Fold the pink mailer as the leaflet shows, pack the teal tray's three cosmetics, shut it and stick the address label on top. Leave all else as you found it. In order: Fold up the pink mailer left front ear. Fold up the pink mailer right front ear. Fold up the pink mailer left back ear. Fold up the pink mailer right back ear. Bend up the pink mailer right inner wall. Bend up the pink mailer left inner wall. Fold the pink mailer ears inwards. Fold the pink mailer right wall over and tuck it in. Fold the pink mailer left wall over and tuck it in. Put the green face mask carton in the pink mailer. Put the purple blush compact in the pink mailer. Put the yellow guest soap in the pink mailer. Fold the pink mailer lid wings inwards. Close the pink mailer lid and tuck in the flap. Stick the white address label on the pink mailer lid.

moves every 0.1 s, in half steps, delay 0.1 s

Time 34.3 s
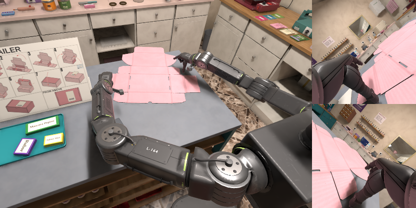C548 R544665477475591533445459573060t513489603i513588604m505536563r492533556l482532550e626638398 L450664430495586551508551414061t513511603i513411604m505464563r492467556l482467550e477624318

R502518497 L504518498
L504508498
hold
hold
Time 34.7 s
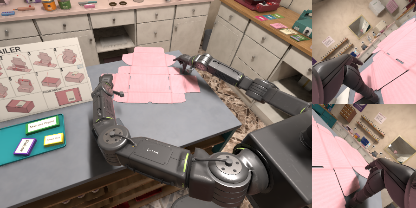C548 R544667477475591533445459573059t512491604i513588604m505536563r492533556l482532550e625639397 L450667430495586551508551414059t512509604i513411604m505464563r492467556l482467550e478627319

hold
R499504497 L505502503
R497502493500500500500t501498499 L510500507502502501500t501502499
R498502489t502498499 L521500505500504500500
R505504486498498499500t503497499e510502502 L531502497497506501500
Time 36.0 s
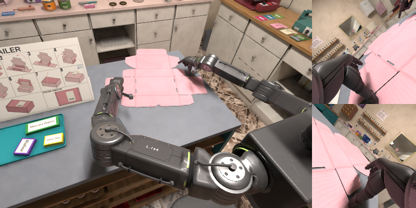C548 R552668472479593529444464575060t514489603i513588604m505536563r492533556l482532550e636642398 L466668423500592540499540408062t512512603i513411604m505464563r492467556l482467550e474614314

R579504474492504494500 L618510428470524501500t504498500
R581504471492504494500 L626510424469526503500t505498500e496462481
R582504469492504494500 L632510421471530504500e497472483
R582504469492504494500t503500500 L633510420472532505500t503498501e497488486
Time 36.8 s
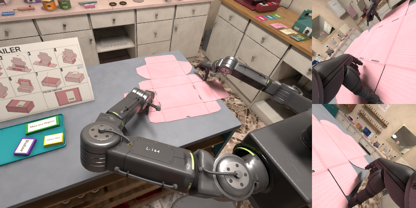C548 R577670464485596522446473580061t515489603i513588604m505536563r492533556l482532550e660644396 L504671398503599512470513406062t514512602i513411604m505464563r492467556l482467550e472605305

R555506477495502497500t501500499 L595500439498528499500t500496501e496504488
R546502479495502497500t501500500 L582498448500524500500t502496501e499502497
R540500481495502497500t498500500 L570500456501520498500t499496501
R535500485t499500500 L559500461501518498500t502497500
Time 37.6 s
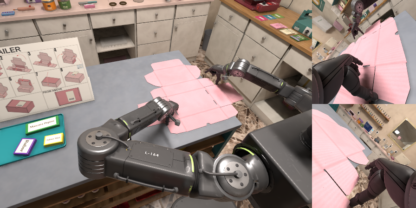C548 R592672457489598518447479582060t514490602i513588604m505536563r492533556l482532550e673644392 L529671383506599510447512416058t514508602i513411604m505464563r492467556l482467550e471606302

Rt503499500 Lt502499501
Lt502499501
Rt503499499 Lt502499500
Lt501499500
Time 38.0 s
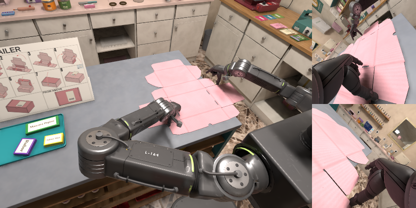C548 R593672457489598517447480582060t515490603i513588604m505536563r492533556l482532550e674644391 L531671382506599510446512417058t514508603i513411604m505464563r492467556l482467550e471606303

Lt500499500
Rt501500500 Lt498498500
R498498499 Lt502499501
Lt502499500
Lt501498501
R499498497 Lt500498500
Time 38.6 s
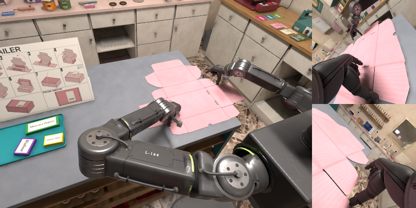C548 R592672457489598517447480582060t515490602i513588604m505536563r492533556l482532550e674644391 L531671381506599510446512417058t515508602i513411604m505464563r492467556l482467550e471606303

Rt501501500 Lt502498500
Rt502501500
Rt501501500
Lt500499501
Lt499499501
Rt500500499 Lt498499500
Rt502500500 Lt501499500
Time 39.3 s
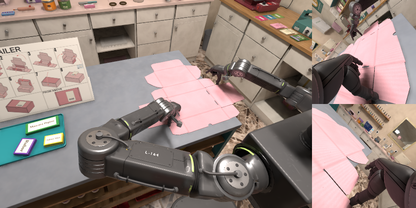C548 R592672457489598517447480582059t514491602i513588604m505536563r492533556l482532550e674644391 L531671381506599510446512417058t515508603i513411604m505464563r492467556l482467550e471606303

Rt501500500 Lt501499500
Rt500501500 Lt500499501
Rt502502500 Lt498499500
Rt502502501 Lt501499500
Rt498499501
Rt495498500 Lt501499500
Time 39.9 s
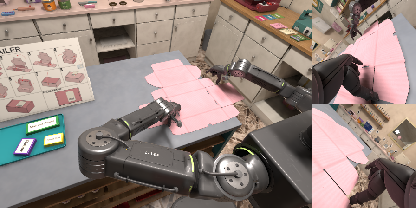C548 R592672457489598517447480582057t515493603i513588604m505536563r492533556l482532550e674644391 L531671381506599510446512417058t515508602i513411604m505464563r492467556l482467550e471606303

Rt499497500 Lt500499500
Lt498499500
Lt501499501
Rt500499500
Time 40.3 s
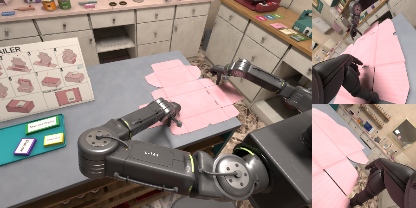C548 R592672457489598517447480582059t513490603i513588604m505536563r492533556l482532550e674644391 L531671381506599510446512417058t515508602i513411604m505464563r492467556l482467550e471606303

hold
Lt500499500
Lt497499500
R501498498 L501498498t501499500
R501488498e498484503 L501488498t500499500e501486503
R501470498e498468503 L501470498e501468503
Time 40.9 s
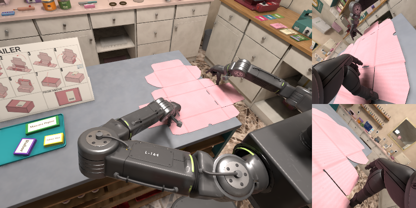C548 R592672457489598517447480582060t513489603i513588604m505536563r492533556l482532550e674644391 L531671381506599510446512417057t515508603i513411604m505464563r492467556l482467550e471606303

R501450498e498452503 L501450498t498501501e502452501
R501434498e498444503 L501436498t498503501e500444500
R501434498e498442503 L501436498t497503500e500442500
R501440498e496444502 L501440498t501502500e501444503
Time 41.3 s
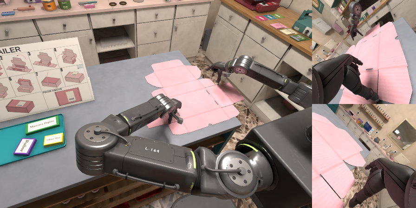C548 R592665457489598517447480582060t513489603i513588604m505536563r492533556l482532550e674637392 L531665382506599510446512417058t514508604i513411604m505464563r492467556l482467550e471600302

R501444498e497444501 L501442498t500501500e501444503
R501448498e497446501 L501448498e501446503
R499460497e497452498 L501460498t499500500e501452506
hold
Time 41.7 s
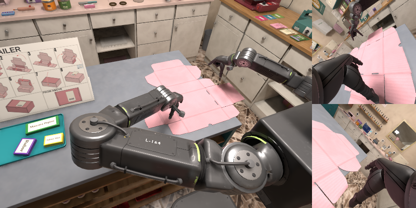C548 R592656457489598517447480582060t513489603i513588604m505536563r492533556l482532550e674628392 L531655382506599510446512417060t513510603i513411604m505464563r492467556l482467550e471590302

hold
R501496498
hold
hold
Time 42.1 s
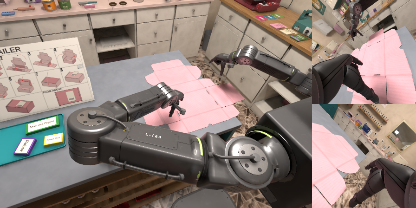C548 R592653457489598517447480582060t513489603i513588604m505536563r492533556l482532550e674624392 L531653382506599510446512417060t513510603i513411604m505464563r492467556l482467550e471587303

hold
R492508463501476503500t499502501i499498501 L498512489501506498500t500498501i500501501
R481520426503454507500t499507501i499493500 L495526479502514497500t500493501i500507501
R475530400503436509500t500510499i500488494 L491536472505518496500t500490498i500512496
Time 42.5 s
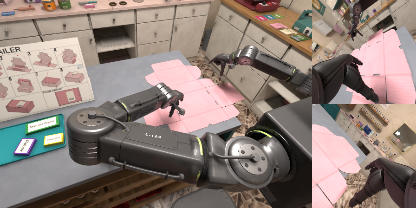C548 R591654455488598517442479579058t513491604i513586605m505536563r492533556l482532550e675624391 L530654381507599510444512418058t513509604i513412604m505464563r492467556l482467550e471587303

R471532387505428511500t500511493i500487488 L490540469505520496500t500489493i500512491e494522474
R472534386505426511500t500512487i500490487 L490540469505520496500t500488487i500509488e497526476
R470534385505424511500t500510488i500491492 L490542469505522496500t500490489i500508490e497528476
R469534386502424511500t501512493i501490498 L489542470505522496500t500489493i500510495e499532477
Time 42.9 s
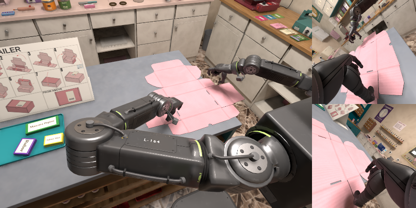C548 R586659437477596513417474550034t513506595i513569592m505536563r492533556l482532550e682624387 L529660376511599512436516425034t513493595i513429595m505464563r492467556l482467550e470590299

R469532386502424511500t501511497i501495500 L489542470505522496500t501490497i501510497
R471532387502426511500i501495500 L489542470503522495500t501494499i501506499
R472530393502430511500t500502500i500496500 L491538472503520495500i500504500
R479522422502448508500i500497500 L495528479504514498500i500502500
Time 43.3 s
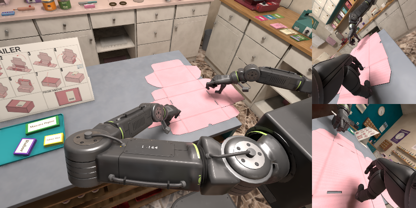C548 R581665419469595503406469512018t514518590i514561592m505536563r492533556l482532550e684625386 L527667372515598513427519434019t514483591i514439591m505464563r492467556l482467550e470595295

R487512455501470506500t500499500
Rt500503500 Lt500497500i500501500
Rt500504499i501495498m500500499r500500499l500501499 Lt500496499i501505498m500500499r500500499
Rt500502500i500499500l500501500 Lt500498500i500501500
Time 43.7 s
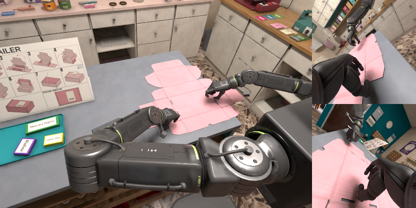C548 R579667411466594498406466495016t514519591i514559592m505536563r492533556l482532550e683627385 L526670370516598514425521438016t514481591i514441592m505464563r492467556l482467550e470598293

Rt500503499i500497499 Lt500497499i500503499
Rt501500500i499502501m500500501 Lt500500501i500498501m500500501
Ri500502500 L499500497t500501500
L498502496
Rt500499500
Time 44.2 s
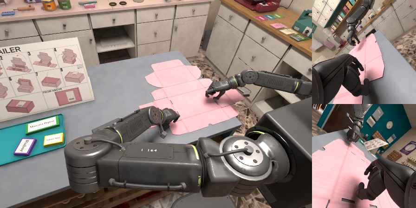C548 R579667411466594498406466495014t514521590i514558591m505536563r492533555l482533550e683627385 L526670370516598513425521438014t514479590i514442592m505464563r492467555l482468550e470598293

hold
hold
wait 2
Le502516494
Le503530485
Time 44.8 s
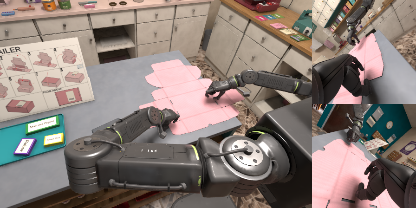C548 R579667411466594498406466495015t514520590i514559591m505536563r492533555l482533550e683627385 L526670370516598513425521438015t514480590i514442592m505464563r492467555l482468550e470598293

Le505540482
Le506542480
Le506540480
L501500498500500500500e507538483
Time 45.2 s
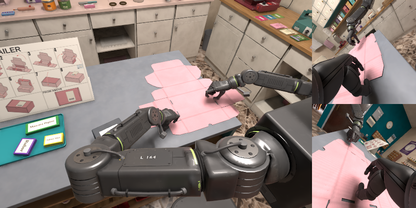C548 R579667411466594498406466495015t514520590i514559591m505536563r492533555l482533550e683627385 L526670370516598513425521438015t514480590i514442592m505464563r492467555l482468550e471603290

Le509540484
Le510540485
hold
hold
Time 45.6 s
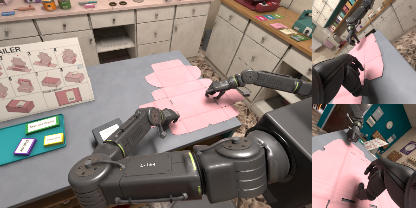C548 R579667411466594498406466495015t514520590i514559591m505536563r492533555l482533550e683627385 L526670370516598513424521438015t514480590i514442592m505464563r492467555l482468550e472609287

hold
hold
hold
R499510497 L499508497
R498522496 L499516497
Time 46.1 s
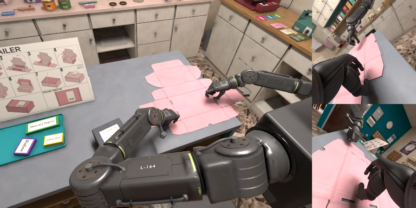C548 R579667411466594498406466495015t514520590i514559591m505536563r492533555l482533550e683627385 L526671370516598513425521438015t514480590i514442592m505464563r492467555l482468550e473611286

R498530496 L499522497
R499532497 L503520499
R499528497 L503518499
R501526498 L503516499
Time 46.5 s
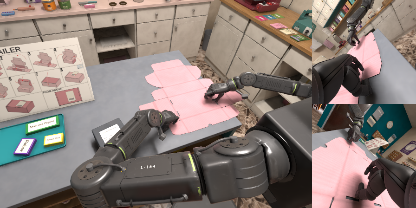C548 R578671411466594498406466495015t514520590i514559591m505536563r492533555l482533550e682629384 L526674370516598513425521438015t514480590i514442592m505464563r492467555l482468550e473612286

R501518498 L504512498
hold
hold
Rt500499501 Lt501500501
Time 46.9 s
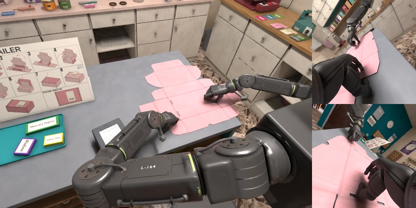C548 R578673410466594498406466495014t514521590i514559591m505536563r492533555l482533550e681630384 L526675369516598513425521438014t513480590i514442592m505464563r492467555l482468550e473613287

L502502501
hold
R498512499 L507502505t501501502
R493512500 L518502510
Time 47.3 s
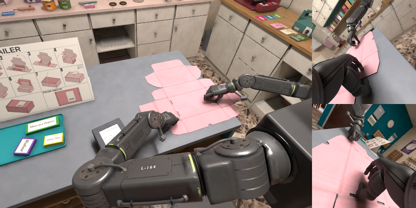C548 R578673411467594498406467495014t514521590i514559591m505536563r492533555l482533550e681630384 L526675369516598513425520438014t514479590i514442592m505464563r492467555l482468550e473613287

R491514499 L525502513
Rt499499501 L525502513
L520496509t501500501
L519486508
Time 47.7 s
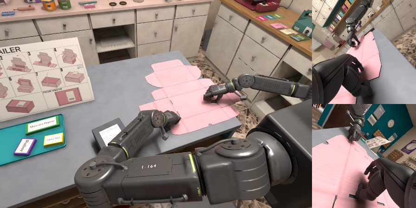C548 R578673411467595499406467495016t514519591i514559591m505536563r492533555l482533550e680630385 L529675371515598513424520438017t513482591i514442592m505464563r492467555l482468550e473614289

L519472508
L518460510t503496498
R497514498499498504500t500501500 L521452512t502494497
L526452511t502492496
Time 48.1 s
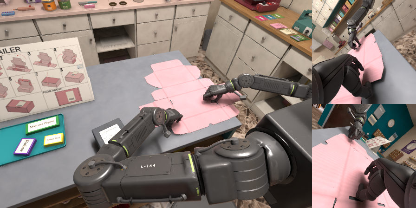C548 R577673411468595499406468495015t513519591i514559591m505536563r492533555l482533550e680630385 L530671371515598513424520438020t514486594i514442592m505464563r492467555l482468550e473614289

L531454514502500497500t502490495
R498514499 L536456515506500492500t502489495
Rt502501499 L533460513511500484500t499499499
L533466513519500476500t499503501
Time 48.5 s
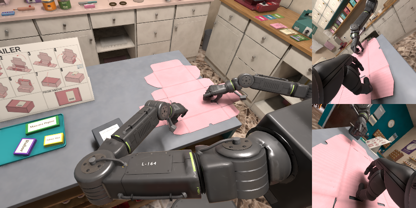C548 R577673411467595499406467494015t514520591i514559591m505536563r492533555l482533550e680630385 L535663374518597515425523438011t516476589i514442592m505464563r492467555l482468550e473613291

L535476512521500473500
L539488515519498476500t499502501
L540500516
Rt501500501 L544510518502500497500
